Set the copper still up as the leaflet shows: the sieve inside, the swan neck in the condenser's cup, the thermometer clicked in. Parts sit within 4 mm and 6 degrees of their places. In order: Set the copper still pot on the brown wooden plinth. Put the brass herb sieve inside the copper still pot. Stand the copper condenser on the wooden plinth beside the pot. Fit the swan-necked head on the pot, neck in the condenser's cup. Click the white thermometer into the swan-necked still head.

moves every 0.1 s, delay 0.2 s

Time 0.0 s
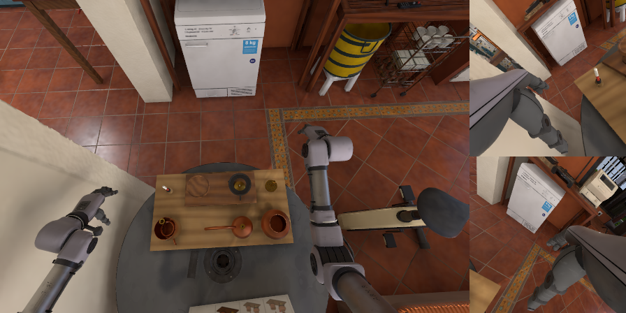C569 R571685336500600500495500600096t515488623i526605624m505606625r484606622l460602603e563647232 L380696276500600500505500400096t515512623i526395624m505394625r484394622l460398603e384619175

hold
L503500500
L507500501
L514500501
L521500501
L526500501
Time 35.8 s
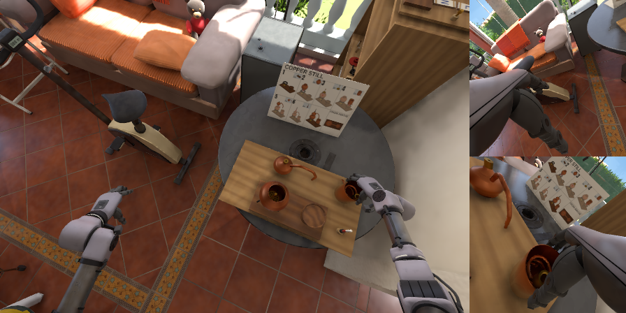C569 R635727293500600500489500599089t515492624i525596625m505597625r485596622l462594607e607635208 L394697271500600500505500400096t515512623i526395624m505394625r484394622l460398603e397630167

Rt500522502i499485501m500491499r500495500l501496501
Rt501537500i498477500m500487499
Rt502543499i498475500m500486500
Rt502540499i498475500
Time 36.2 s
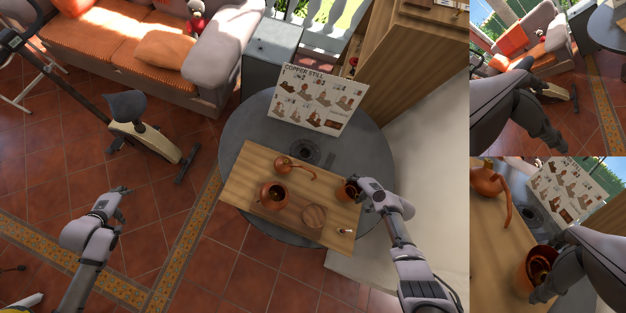C569 R635727292500600500489500599085t515496625i525595625m505597625r485590622l463590609e607635208 L394697271500600500505500400096t515512623i526395624m505394625r484394622l460398603e397630167

R500499500t502537499i498476500m500486499r500495500
R500493500
R498485499t503536500
R492473496i498477500m500487499
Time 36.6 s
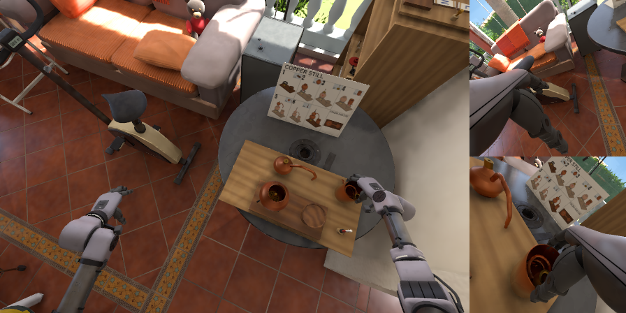C569 R635727292500600500489500599084t514497625i525595625m505597625r485590622l463589609e608634207 L394697271500600500505500400096t515512623i526395624m505394625r484394622l460398603e397630167

R484465491t504535500
R474461485
R467461482
R461463480
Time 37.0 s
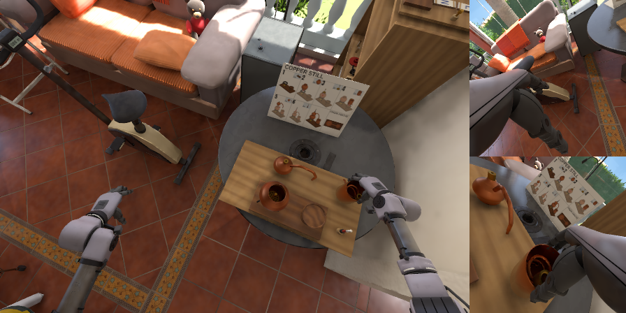C569 R631717290501600500489500599084t515497625i525595625m505596625r485589622l463589609e612631198 L394697271500600500505500400096t515512623i526395624m505394625r484394622l460398603e397630167

R459466479500501501500
R463474480500504501500t502534500i498478500
R469481484500507501500
R479489489500512501500
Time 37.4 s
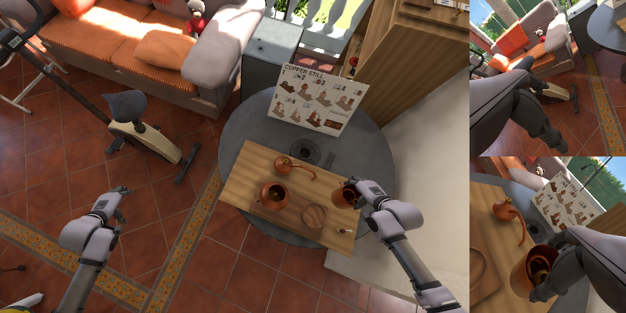C569 R614701281501600500490500600084t516497625i525595625m505596625r485589622l463589609e617621180 L394697271500600500505500400096t515512623i526395624m505394625r484394622l460398603e397630167

R487494493500517501500
R491497495500519500500
R491497496500520500500
R490497496500520500500t502533501m500488500r500497500
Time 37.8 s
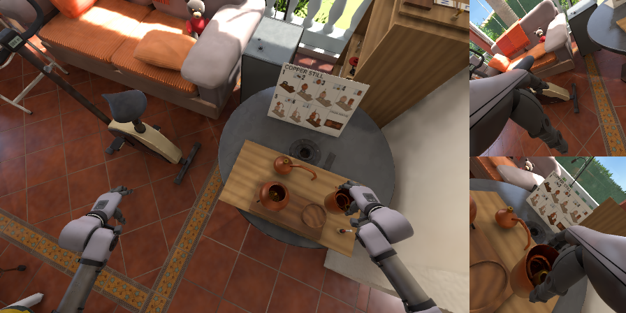C569 R606697276500600500510500600084t516496625i525595625m505596625r485589622l463589609e610626173 L394697271500600500505500400096t515512623i526395624m505394625r484394622l460398603e397630167

R491497496500519500500
R491497496500518500500
R491498495500519500500
R491499495500520500500t502535500
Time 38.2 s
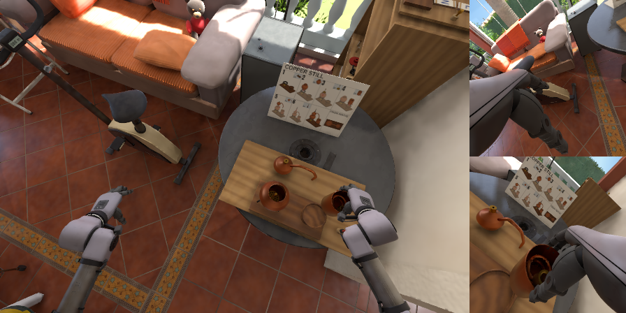C569 R603696274500600500534500594084t516496625i525595625m505596625r485589622l463589609e600632171 L394697271500600500505500400096t515512623i526395624m505394625r484394622l460398603e397630167

R490499495500520500500
R489499495500520500500
R487499494500519500500
R487500493499519499500
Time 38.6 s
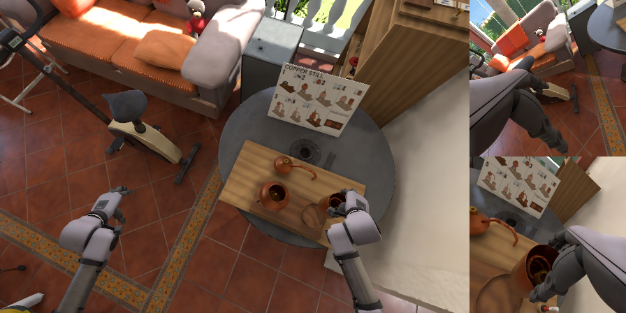C569 R599696272500600500560500580084t516496625i525595625m505596626r485589622l463589609e586639170 L394697271500600500505500400096t515512623i526395624m505394625r484394622l460398603e397630167

R487500493499519499500
R488500494500519500500
R490501494500519500500
R491502495500519500500
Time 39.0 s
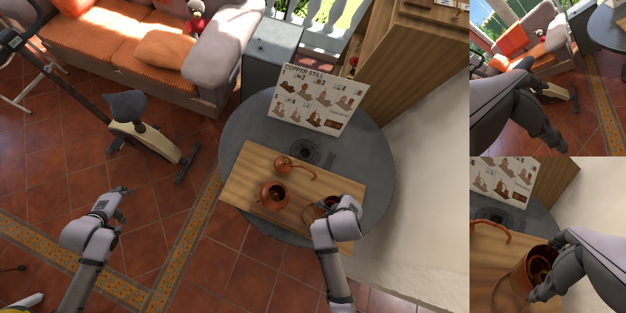C569 R593696269500600500582500557084t516496625i525595625m505596626r485589622l463589609e566645173 L394697271500600500505500400096t515512623i526395624m505394625r484394622l460398603e397630167

R491501496500519500500
R492502496499519500500
R493502496499520500500
R495503497500520500500
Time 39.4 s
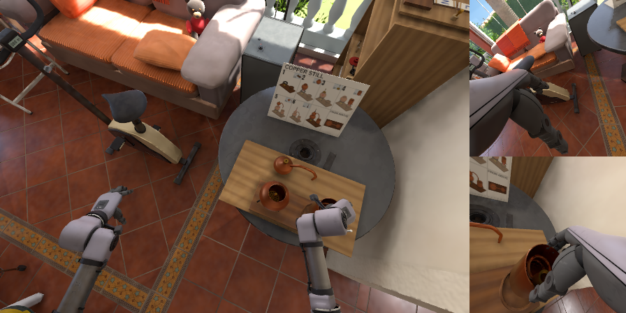C569 R589697267500600500593500536084t516496625i525595625m505596626r485589622l463589609e558647176 L394697271500600500505500400096t515512623i526395624m505394625r484394622l460398603e397630167

R496503498500520500500
R497504498499519500500
R497503499500518500500
R498503500500517500500
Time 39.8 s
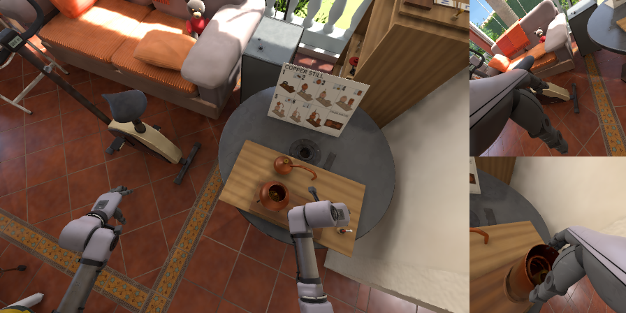C569 R587699265500600500600500507084t516496625i525595625m505596626r485589622l463589609e552649182 L394697271500600500505500400096t515512623i526395624m505394625r484394622l460398603e397630167

R499503500500515500500
R500502501499511500500
R500502500499507500500
hold
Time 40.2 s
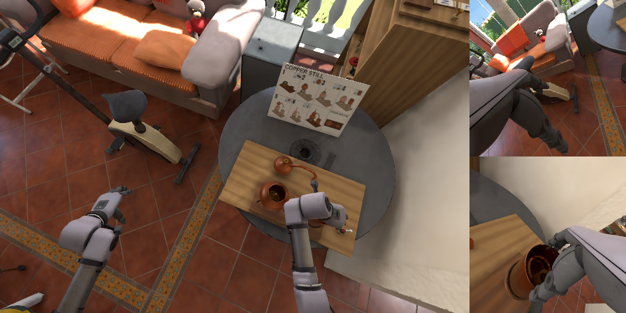C569 R586701265500600500598500480084t516496625i525595625m505596626r485589622l463589609e550650189 L394697271500600500505500400096t515512623i526395624m505394625r484394622l460398603e397630167

hold
hold
hold
R502501500501500500500
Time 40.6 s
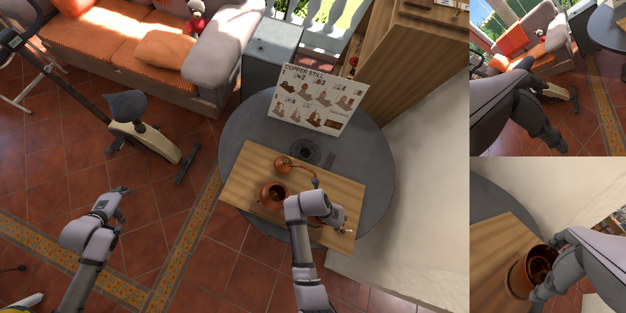C569 R586701265500600499597500476084t516496625i525595625m505596626r485589622l463589609e550650190 L394697271500600500505500400096t515512623i526395624m505394625r484394622l460398603e397630167

R503504500
R502506499
R500507500
R500507500
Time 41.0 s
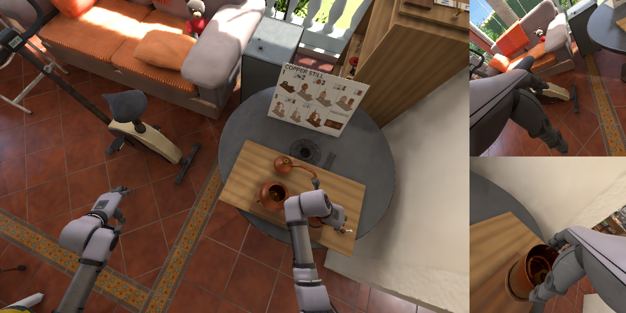C569 R586703265500600500597500476084t516496625i525595625m505596626r485589622l463589609e551650190 L394697271500600500505500400096t515512623i526395624m505394625r484394622l460398603e397630167

R500505501
Rt501534500
R500500500
hold
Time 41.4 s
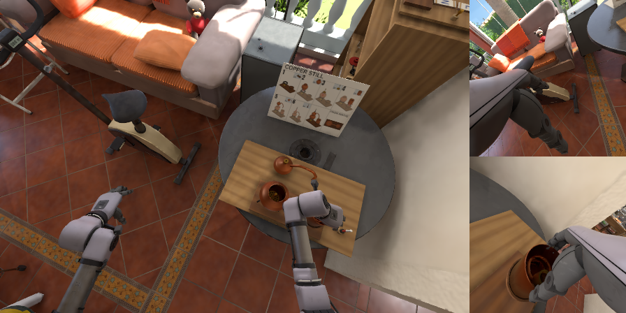C569 R586706265500600500597500476084t515496625i525595625m505596626r485589622l463589609e551650190 L394697271500600500505500400096t515512623i526395624m505394625r484394622l460398603e397630167

hold
Rt501517502i499489501m500494500r500498500
Rt501500500i500500501m500499500r500499500
Rt500499500i500501500m500501500r500501500l500501500
hold
Rt500501501i500501500m500501500r500502500
R500499500t500500501m500501500r500502500l500501500
R500493500t500497499i500505500m500505500r500505500l499504499
R500486500t500493498i501508499m500510500r499512500l498508496
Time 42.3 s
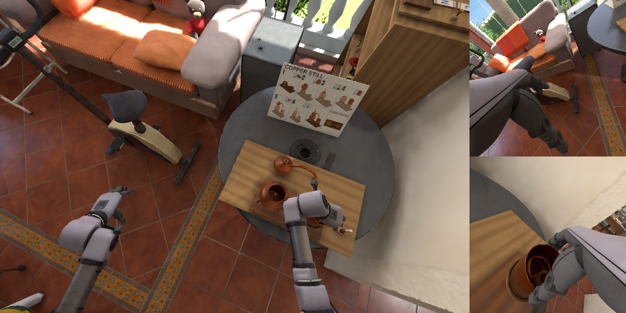C569 R586705265500600500597500476091t515492624i525598625m505598625r485591622l463590609e551650190 L394697271500600500505500400096t515512623i526395624m505394625r484394622l460398603e397630167

R500477502t500489495i501511496m500511497r499515498l498510495
R500471505500498500500t500488494i501510495m500510495r498517496l497516491
R500478508500491500500t500490495i501512493m500510494r499515493l496518489
R500491509500484499500t500490495i501513492m500511493r499512493l497512492
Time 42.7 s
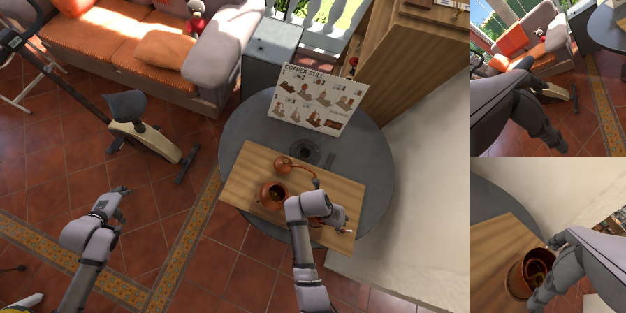C569 R586698266500600500597500477096t515483621i526607624m505609624r484605621l461597606e550650190 L394697271500600500505500400096t515512623i526395624m505394625r484394622l460398603e397630167

R499500511500481499500t500490492i501513491m500511492r499510493l498510492
R499502514500481500500t500489491i501511490m500511492r499511492l498510490
R500503518500481500500t501491492i501510490m500509492r499511491
R500505520500480500500m500506495r499507494
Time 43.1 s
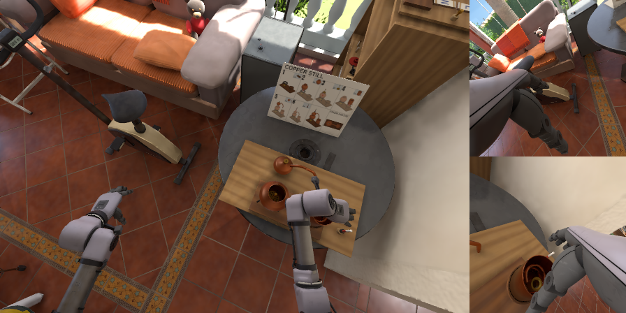C569 R586695269501600500600499496096t515471614i527619617m505621616r483620613l458613595e550650189 L394697271500600500505500400096t515512623i526395624m505394625r484394622l460398603e397630167

R499508523500480500500t500498498l499504496
R499509524501481500500
R499510526501481501500l499504495
R499511526500481501500
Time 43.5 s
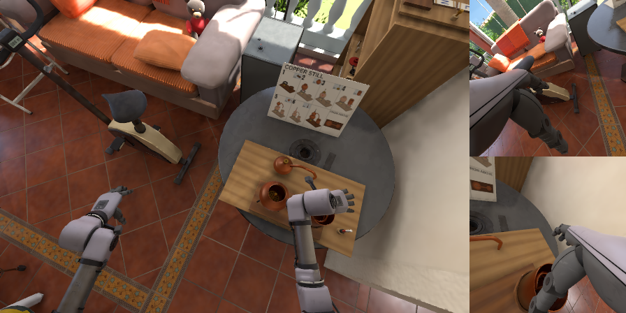C569 R586697279501600500596499527096t515464608i529629607m505630608r481630605l456620588e553650191 L394697271500600500505500400096t515512623i526395624m505394625r484394622l460398603e397630167

R499511525500481500500
R499510522501481500500t500499499
R499510520501481500500
R499509520501480500500
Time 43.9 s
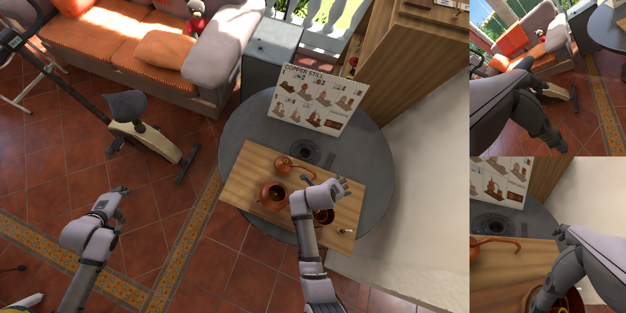C569 R585701288500600499587500550096t515464608i529629607m505630608r481630605l455623584e556651194 L394697271500600500505500400096t515512623i526395624m505394625r484394622l460398603e397630167

R499509520500480500500
R499509520500481501500
R499509520501481501500
R500509520501481500500
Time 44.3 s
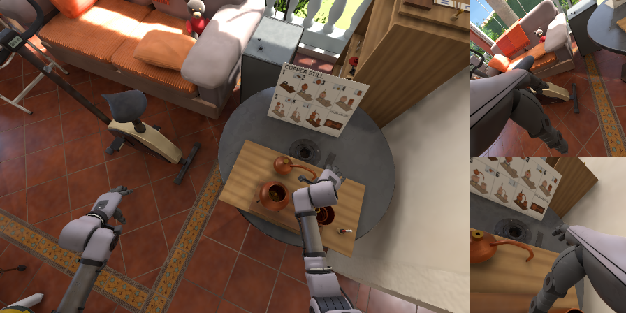C569 R585705296501600500569500572096t515464608i529629607m505630608r481630605l455623584e560651197 L394697271500600500505500400096t515512623i526395624m505394625r484394622l460398603e397630167

R500509520500481500500
R499509520500481500500
R499509520501481500500
R499509520501481500500
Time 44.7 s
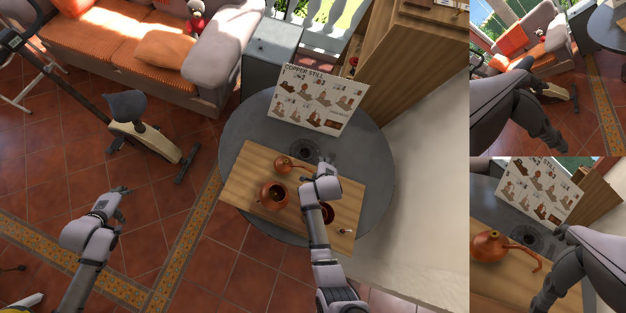C569 R585710306500600500543500590096t515464608i529629607m505630608r481630605l455623584e566651205 L394697271500600500505500400096t515512623i526395624m505394625r484394622l460398603e397630167

R499509520500481501500
R499509520500481501500
R500508518500483500500
R500506515500486500500
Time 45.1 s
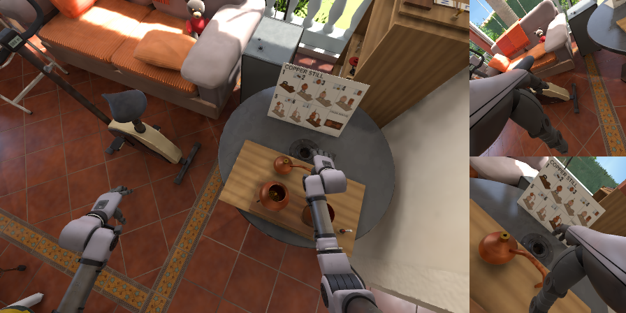C569 R584714314500600500517500599096t515464608i529629607m505630608r481630605l455623584e570650213 L394697271500600500505500400096t515512623i526395624m505394625r484394622l460398603e397630167

R500504511500489500500
R500503507501493500500
hold
R500501500500499500500
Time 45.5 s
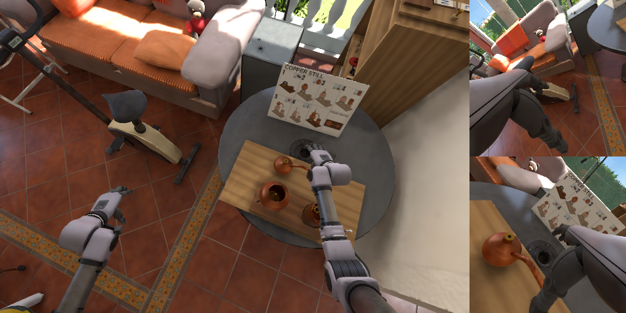C569 R584716320500600500499500600096t515464608i529629607m505630608r481630605l455623584e572649218 L394697271500600500505500400096t515512623i526395624m505394625r484394622l460398603e397630167

R500500500
hold
B500501500
B503508497
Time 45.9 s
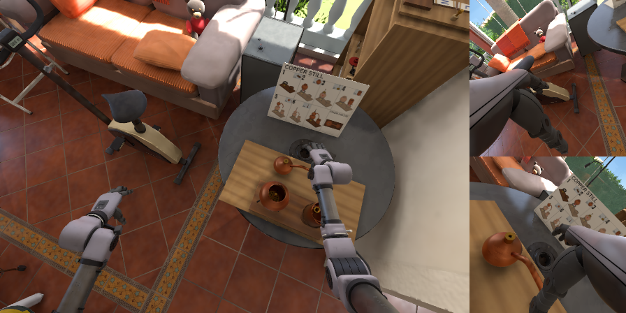C569 R584716321500600500496500600096t515464608i529629607m505630608r481630605l455623584e572649219 L394697271500600500505500400096t515512623i526395624m505394625r484394622l460398603e397630167

B509521492
B516535486
B521546482
B523552479
